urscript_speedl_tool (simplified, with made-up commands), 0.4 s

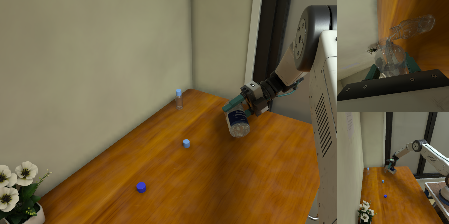R 170 504 707, -86 43 -28, 41 91 13, 59. Camera 579, -4 56 83, 100 7 0

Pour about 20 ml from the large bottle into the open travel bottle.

speedl(in_tool([0.000, 0.000, 0.000, 0.00, 0.00, 0.00]), a=5)
rq_move(126)
